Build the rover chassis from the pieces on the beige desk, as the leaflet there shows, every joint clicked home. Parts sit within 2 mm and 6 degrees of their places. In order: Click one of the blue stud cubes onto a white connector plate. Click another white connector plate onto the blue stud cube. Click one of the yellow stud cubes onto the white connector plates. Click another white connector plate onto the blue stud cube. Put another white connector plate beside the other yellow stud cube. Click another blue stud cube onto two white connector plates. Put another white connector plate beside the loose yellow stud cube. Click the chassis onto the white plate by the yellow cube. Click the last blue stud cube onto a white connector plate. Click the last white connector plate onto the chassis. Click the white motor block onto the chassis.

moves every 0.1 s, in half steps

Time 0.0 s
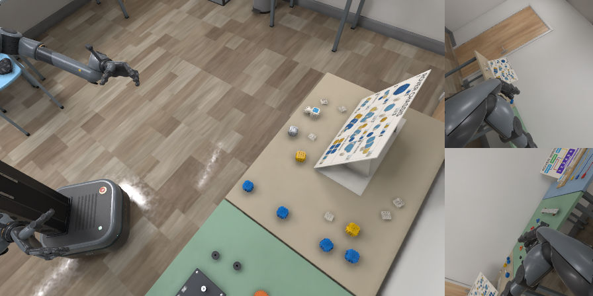C560 R348695294592490537539518410096t517487622i529606624m506607625r482607621e237653256 L379680432520483404402495481096t517513622i529394624m506393625r482393621e262661478

hold
R499498502510500497500 L496500493509500493500
R498494507526498495500 L492502479520502482500
R497490513543494492500 L486490450526502466500
R497488518561494489500 L478468415530502450500
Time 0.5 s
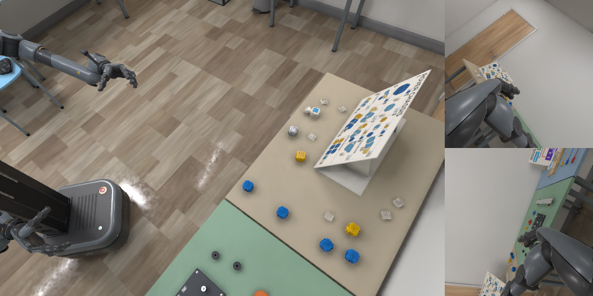C560 R348693296590476536542537417096t517487622i529606623m506607625r482607621e237653256 L376679424517495402403516482096t517513622i529394623m506393625r482393621e261663477

R496488516571494488500 L477446396527498447500
R496488514574494489500 L486426398519488451500
R497490511574496489500 L501420416516476462500
R500490508574498491500 L520426446515462479500
R502492508574498491500 L531446483515454496500
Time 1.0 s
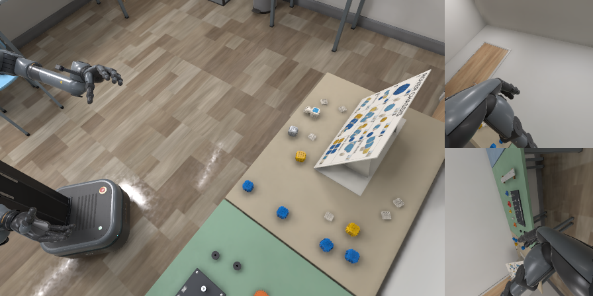C560 R347689299586450511550578462096t517487622i529606623m506607625r482607621e237654256 L378661403538506408419551471096t517513622i529394623m506393625r482393621e257675463

R503494503575500493500 L533470514515452510500
R506494500575502493500 L529492536515454523500
R507496496575504493500 L524508547513456530500
R510496491573506494500 L514524556512458536500
R511498487575508493500 L505536561511460540500e488500501
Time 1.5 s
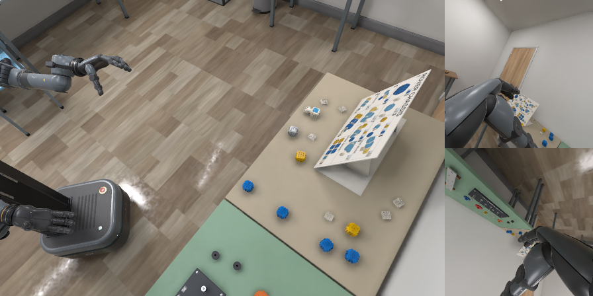C560 R349688296582451471555581519096t517487622i529606623m506607625r482607621e237655257 L385663415566532432425536444096t517513622i529394623m506393625r482393621e252682452

R512498484574510491500 L491544563511462545500
R515496479574512491500 L479550566509464547500
R516496475573514492500 L464556564508466550500
R517498472573514492500 L451560562505468553500
R518496468572516490500 L448552552503474547500
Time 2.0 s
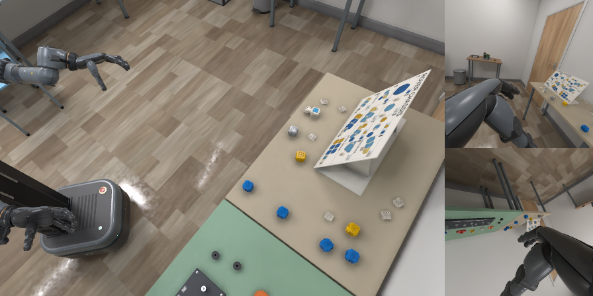C560 R353688288573479435566547559096t517487622i529606623m506607625r482607621e235656259 L375678434562565456437508423096t517513622i529394623m506393625r482393621e248680457

R519494464571520488500 L456540535502482537500
R520494461571522488500e492512515 L471526521503490524500e498492515
R520494461569522487500
R521494457569524487500
R520494455569524487500
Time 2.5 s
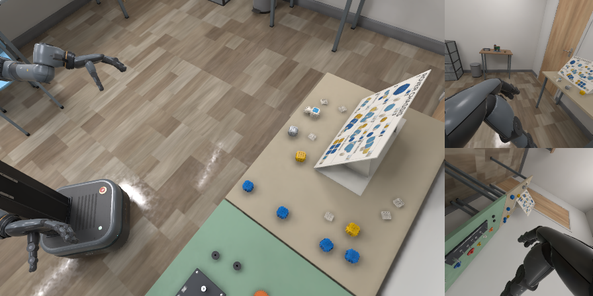C560 R358688277557522421581497558096t517487622i529606623m506607625r482607621e233661264 L370683437554574461441500419096t517513622i529394623m506393625r482393621e247679459

R519494455568524485500
R518494453568526485500
R518494453568528485500e507524523
R517494458567528485500
R518496460567528487500
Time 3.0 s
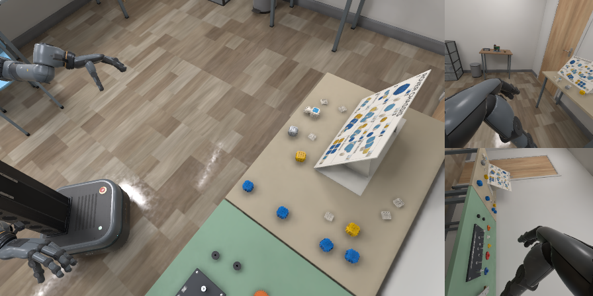C560 R363688265544564437589458520096t517487622i529606623m506607625r482607621e233667271 L370683437554574461441500419096t517513622i529394623m506393625r482393621e247678460

R516498462567528487500
R515498467567526487500
R517498470568526489500e522514504
R516498477570524491500
R518498484571522492500
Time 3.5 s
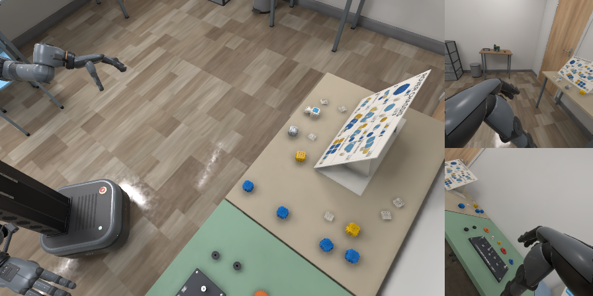C560 R367689258541589480583455467096t517487622i529606623m506607625r482607621e239672274 L370683437554574461441500419096t517513622i529394623m506393625r482393621e247678460

R519496495571520494500
R520492505571518494500
R519488515572514496500
R520482526574508498500e527502492
R519480530564504499500e522500490
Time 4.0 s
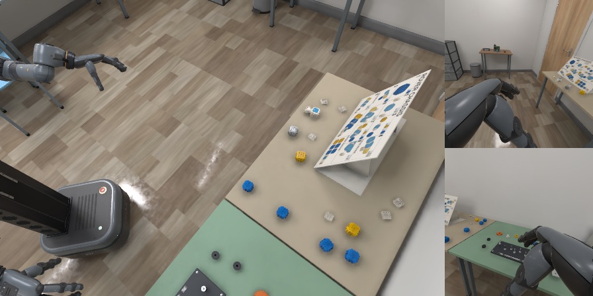C560 R373685264544582536576488436096t517487622i529606623m506607625r482607621e247675274 L370683437554574461441500419096t517513622i529394623m506393625r482393621e247678460

R514480527548500499500e517502495
R507486519529498500500
R502494508512500499500
hold
R498500501500500500500 L498500501
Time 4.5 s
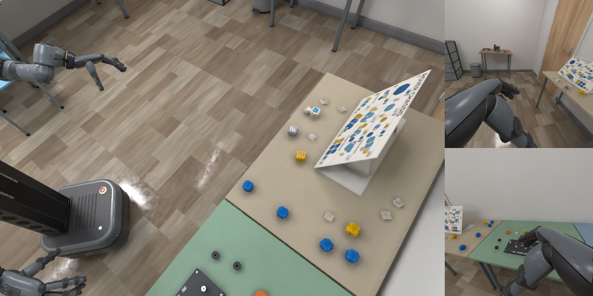C560 R375683268544574551576500434096t517487622i529606623m506607625r482607621e249675274 L370683437554574461441500419096t517513622i529394623m506393625r482393621e247678460

hold
hold
B503500501
B510500504
B519500508
B529500513
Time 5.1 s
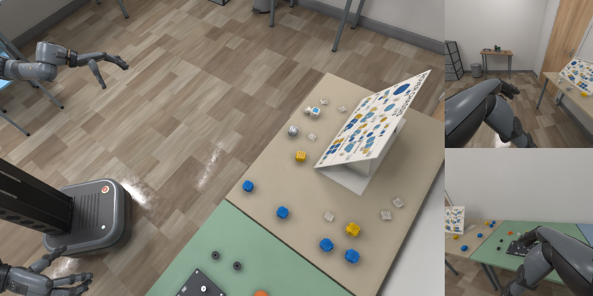C560 R381682271543574551577500436096t517487622i529606623m506607625r482607621e254675274 L373682440555574462442501418096t517513622i529394623m506393625r482393621e250678460

B539501517
B547501521
R505502503 B553501523
B559501524
R502500501 B563502526
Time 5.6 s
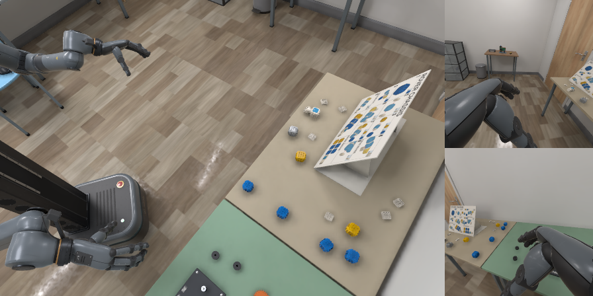C560 R416683289539574555582500442096t517487622i529606623m506607625r482607621e287675281 L395682457558574466449500414096t517513622i529394623m506393625r482393621e268678466

L501502502 B567502528
B568502528
B568502527
L501500502500498500500 B566502527
L498498501 B563502525
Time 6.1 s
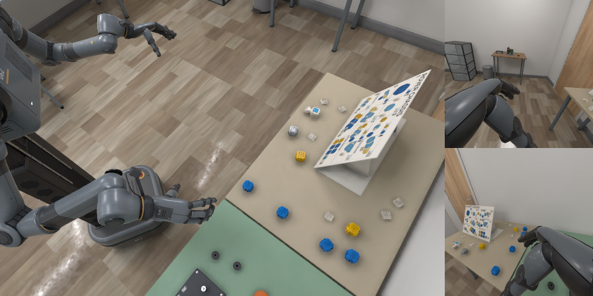C560 R461683317532574559588500452096t517487622i529606623m506607625r482607621e332675295 L421683482561574473460500408096t517513622i529394623m506393625r482393621e293679477

B558501523
B553501521
B546501519
B538501516
R495496497 L497496497 B530500511
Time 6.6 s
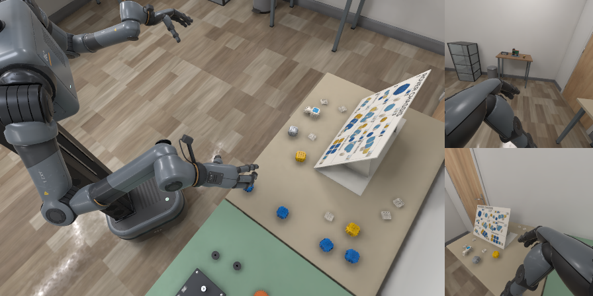C560 R489683339528574561591500458096t517487622i529606623m506607625r482607621e365675308 L437683500563574478467500406096t517513622i529394623m506393625r482393621e311679486

B520500507
R495498495 L495496497500500500500 B510500504
B504500501
B507500496
B515500491
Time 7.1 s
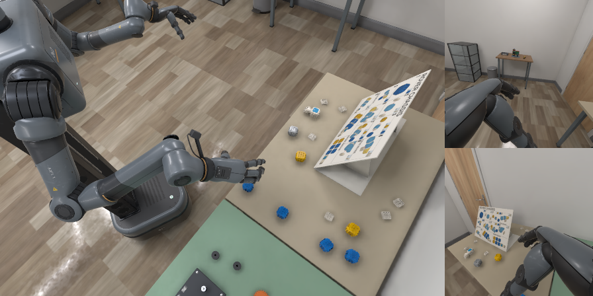C560 R493682341528574561591500458096t517487622i529606623m506607625r482607621e371675311 L441682502563574478467500406096t517513622i529394623m506393625r482393621e317679489

B524500486
B532500481
B540499476
R502502499 L504502499 B546499472
B551499470
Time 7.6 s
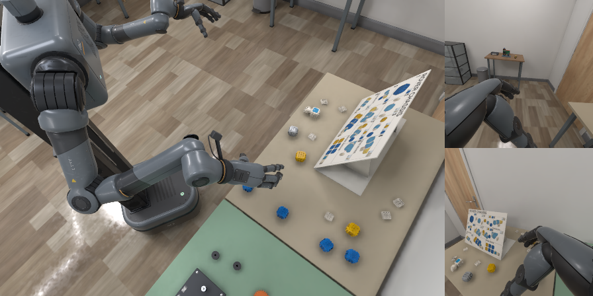C560 R507683336533574558587500451096t517487622i529606623m506607625r482607621e382675316 L469683502561574473459500409096t517513622i529394623m506393625r482393621e341679497

B556498469
B561498465
B566498463
R504502499 L504502499 B568498463
B569497460
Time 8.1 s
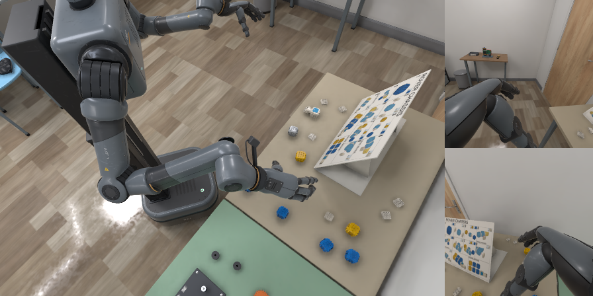C560 R531683326540574553580500440096t517487622i529606623m506607625r482607621e403675323 L515683495557574465447500415096t517513622i529394623m506393625r482393621e386679508

B570497460
B570497461
B569498463
B567498463
B564498464
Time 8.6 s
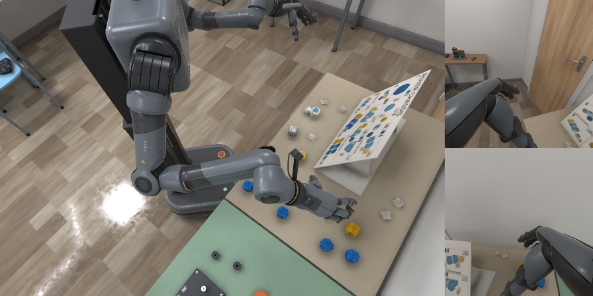C560 R553683312548574547570500428096t517487622i529606623m506607625r482607621e427675328 L563683481551574457435500424096t517513622i529394623m506393625r482393621e438679513

B560498465
B556498469
B551498472
B545499476
B538499480
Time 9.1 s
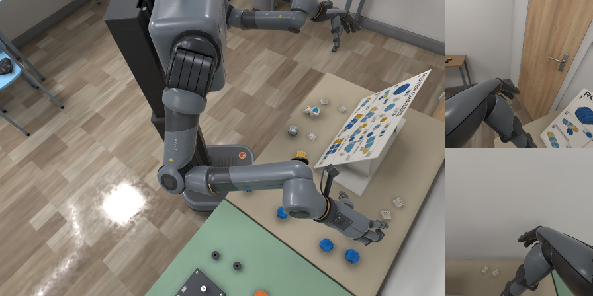C560 R569683298553574541562500421096t517487622i529606623m506607625r482607621e445675329 L598683466545575451427500432096t517513622i529394623m506393625r482393621e479679511

B531499484
R496496501 L494496502 B523499487
B515499493
B507500497
hold
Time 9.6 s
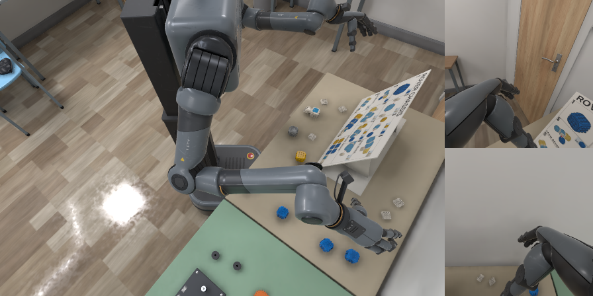C560 R574683294554574539559500419096t517487622i529606623m506607625r482607621e453675328 L608683460544575450425500434096t517513622i529394623m506393625r482393621e494679510

hold
R498500501 L498500501
R500510500e500508500 L502510499e500508500
R502522499e500522500 L502522499e500522500
R502534499e500536500 L500534500e500536500
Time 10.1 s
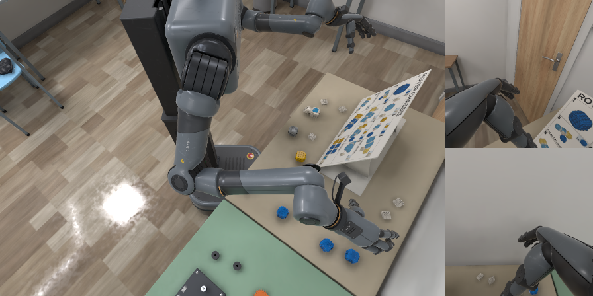C560 R573686294554574539559500419096t517487622i529606623m506607625r482607621e452677328 L608686460544574450425500434096t517513622i529394623m506393625r482393621e493681510

R500544500e500542500 L500544500e500542500
R498552501e499544504 L500552500e496544499
R500548500e499542502 L500548500e498542499
R500540500e500540500 L500540500e500540500
R500538500e500540500 L500538500e500540500
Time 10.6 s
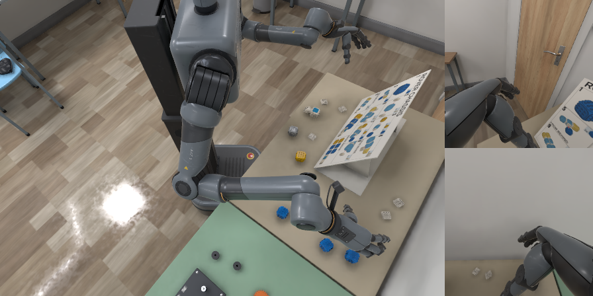C560 R573699294554574539559500419096t517487622i529606623m506607625r482607621e452689329 L608699460544574450425500434096t517513622i529394623m506393625r482393621e493692509

R500540500e500540500 L500540500e500540500
R500540500e500540500 L500540500e500540500
R500540500e500540500 L500540500e500540500
R500538500e500540500 L500538500e500540500
R500538500e500540500 L500538500e500540500
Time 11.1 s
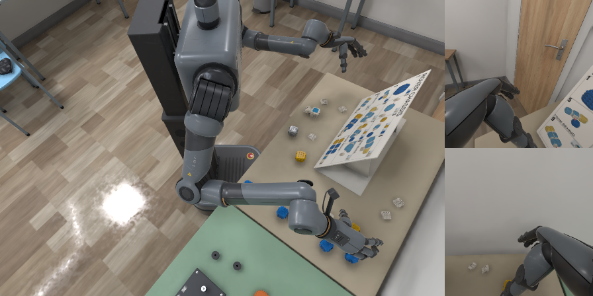C560 R573710294554574539559500419096t517487622i529606623m506607625r482607621e452700329 L608710460544574450425500434096t517513622i529394623m506393625r482393621e493703509

R500538500e500540500 L500540500e500540500
R500540500e500540500 L500540500e500540500
R500536500e499540498 L500536500e500540500
R500528500e501538496 L500528500e504538501
R500514500e501526496 L498516501e505526503
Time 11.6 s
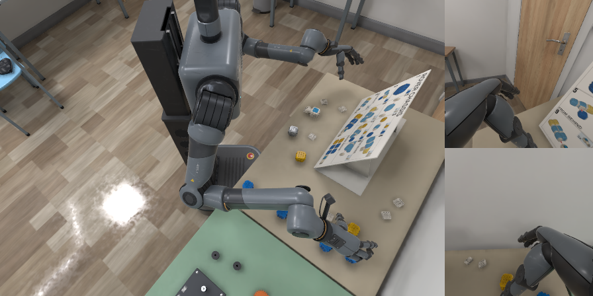C560 R573719294554574539559500419096t517487622i529606623m506607625r482607621e452711328 L608720460544574450425500434096t517513622i529394623m506393625r482393621e493714509

hold
hold
R498502501 L500500500
hold
R500502500
hold
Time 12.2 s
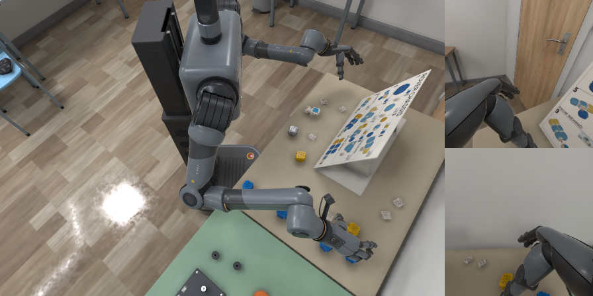C560 R573719294554574539559500419096t517487622i529606623m506607625r482607621e452712328 L607719460544574450425500434096t517513622i529394623m506393625r482393621e493716510

Rr501492501
Rr503463497
Rr505438472
Rr504448451
Rr501475456
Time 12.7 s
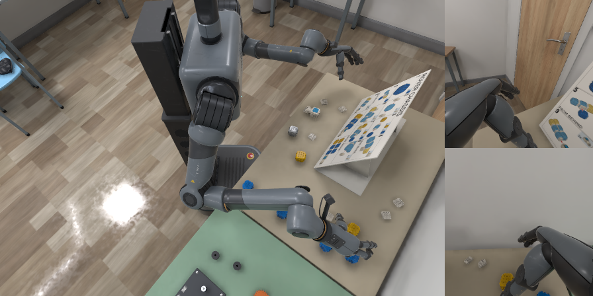C560 R573719294554574539559500419096t517487622i529606623m506607625r487541583e452712328 L607719460544574450425500434096t517513622i529394623m506393625r482393621e493716510

Rr500495477
hold
Rr500500495
R491506496t500505501i499495501m500494500
R474514491499502502500t500511502i499489501m500489500
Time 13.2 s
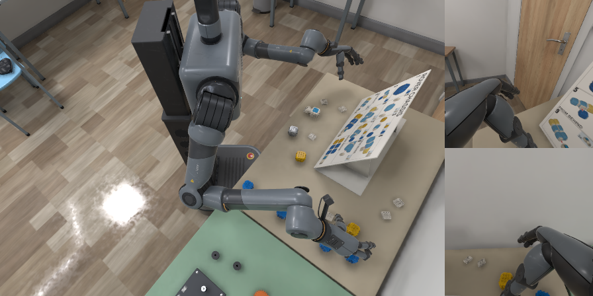C560 R572720293554574539558500419096t517489622i529602625m506603625r487540567e452712328 L608720460544574450425500434096t517513622i529394623m506393625r482393621e493716510

R456526483497504503500t500514502i499488501m500488500r500500499
R441536475497506505500t500511501i499488500m500488500
R434540471497506505500i499489500m500488500
R432540472499504502500i499490500m500488500
R439536474499502502500t500503498i500496500m500495500
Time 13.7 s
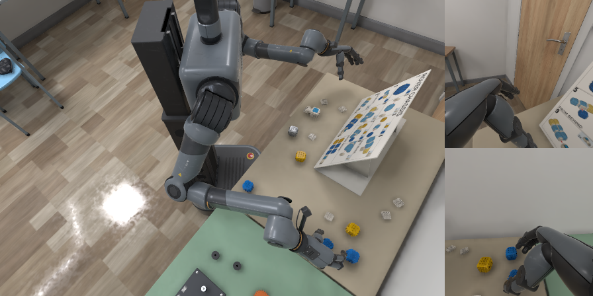C560 R555730286553577535555500416064t517503624i527583625m506584625r487540567e440709334 L607720460544574450425500434096t517513622i529394623m506393625r482393621e493716510

R450530479499502502500t500508499i500497500m500496500
R465522485t500502500i500498500
R479514491t500512500i499491499m500492499r500500498
R491506496t500504500i500499500m500499500r500500499
Rt500510499i500497499m500497499
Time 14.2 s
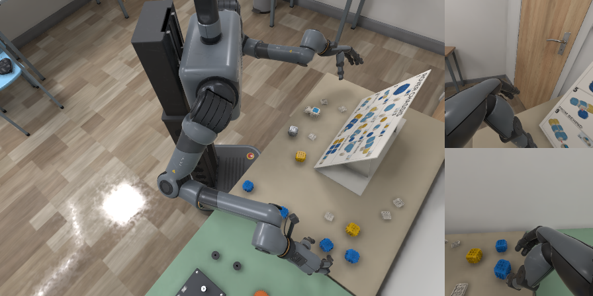C560 R548734283553578534554500416049t517514624i526579625m506579624r487540566e434707337 L607720460544574450425500434096t517513622i529394623m506393625r482393621e493716510

Rt500498500i500504500m500503500r500500501
hold
hold
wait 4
R502500499
hold
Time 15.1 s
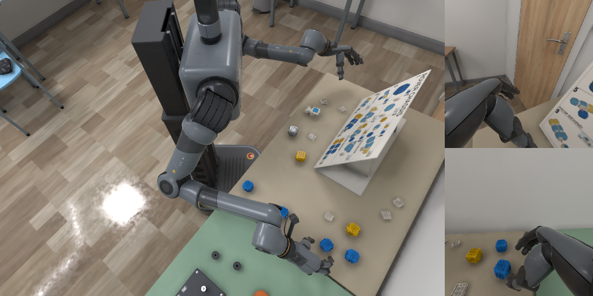C560 R548734283553578534554500416053t517512624i527581624m506581624r487540567e434707337 L607720460544574450425500434096t517513622i529394623m506393625r482393621e493716510

hold
hold
R507508504
R515518510
R523528514
R527534515
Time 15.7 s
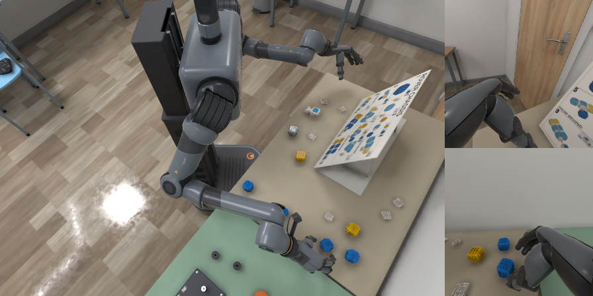C560 R551738285553578534554500416053t517512624i527581624m506581624r487540567e437709338 L607720460544574450425500434096t517513622i529394623m506393625r482393621e493716510

R526536518
R523534516
R518526512
R512518507
R505508505
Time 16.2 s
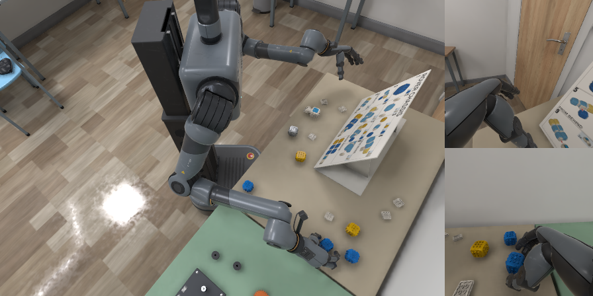C560 R557746288553578534554500416053t517512624i527581624m506581624r487540567e442713340 L607720460544574450425500434096t517513622i529394623m506393625r482393621e493716510

hold
R500500500
Rt500504500i500497500m500498500
Rt500506500i500495500m500495500
hold
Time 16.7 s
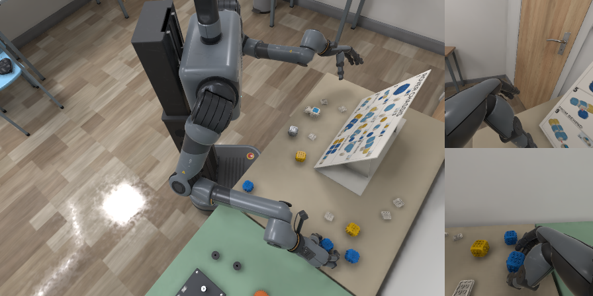C560 R557746288553578534554500416047t517515624i526579624m506579624r487540567e442713340 L607720460544574450425500434096t517513622i529394623m506393625r482393621e493716510

Rt500504500i500495500m500496500
Rt500504499i500495500m500496500
Rt500504500i500496500m500496500
Rt500504500i500496500m500496500
Rt500499500i500501500m500496500
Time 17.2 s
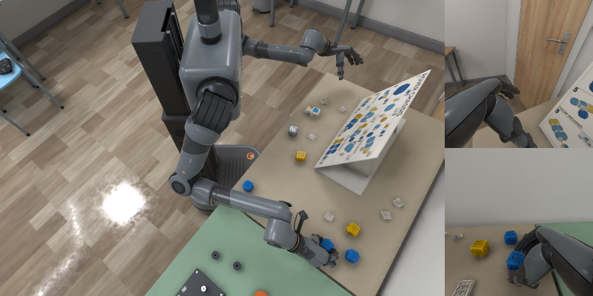C560 R557746288553578534554500416036t517520624i526573625m506573624r487540567e442713340 L607720460544574450425500434096t517513622i529394623m506393625r482393621e493716510

Rt500511498i500495499m500496499r500500499
Rt502524494i499489498m500491497r500500497
Rt503534489i499484496m500486495
Rt503532490r500500497
Rt503532489i499482495m500483494r500500497
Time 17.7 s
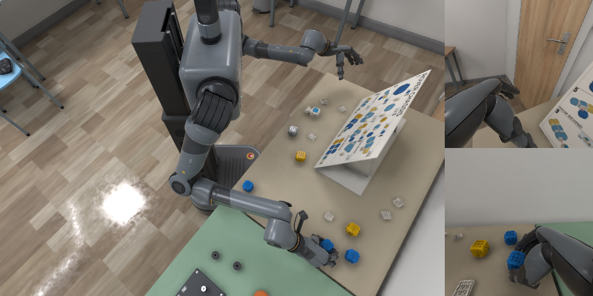C560 R557746288553578534554500416033t516523623i526572624m506572624r487540563e442713340 L607720460544574450425500434096t517513622i529394623m506393625r482393621e493716510

Rt504532489r500500497
Rr500500497
R500496500
R500482500r500501497
R501466504500498500500
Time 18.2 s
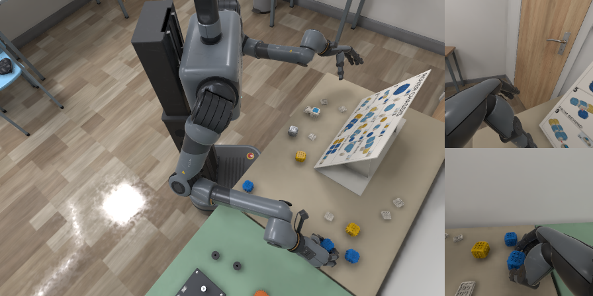C560 R557745288553578534554500416033t516523623i526572624m506572624r487541559e442713340 L607720460544574450425500434096t517513622i529394623m506393625r482393621e493716510

R509464524500486500500
R519472546499472498500r500501499
R525482557499462498500
R525492557499460498500
R520502548499470498500
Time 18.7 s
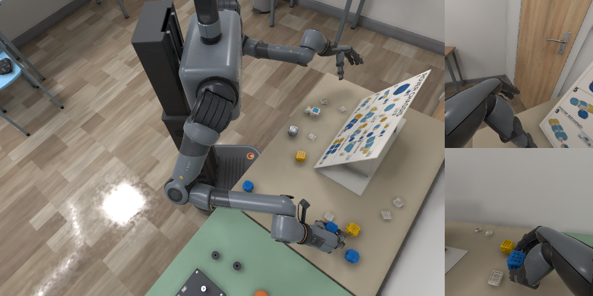C560 R562739301543578546574499432033t516523623i526572624m506572624r487542557e440708331 L607720460544574450425500434096t517513622i529394623m506393625r482393621e493716510

R514508535500482500500
R507510519500492500500
R502510506
R500508500
hold
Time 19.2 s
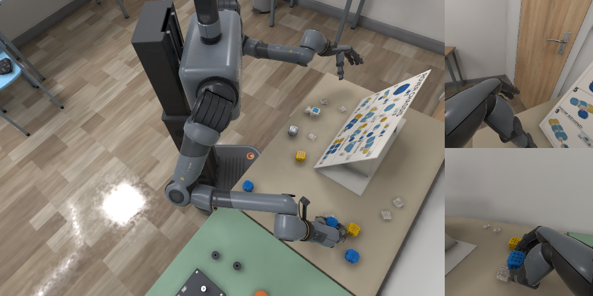C560 R563741306540578549579498439033t516523623i526572624m506572624r487542557e441708330 L607720460544574450425500434096t517513622i529394623m506393625r482393621e493716510

R500500500
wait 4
R503500510t506532489r500501499
R506498521
R507498531
R508500535501500502500
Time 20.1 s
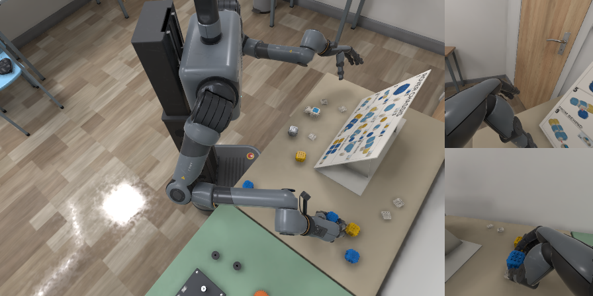C560 R565741311539578549579499439032t518522623i526572624m506571624r486543556e441709332 L607720460544574450425500434096t517513622i529394623m506393625r482393621e493716510

R506508527
R504512515
R502512508
R501508502
Rt502532489
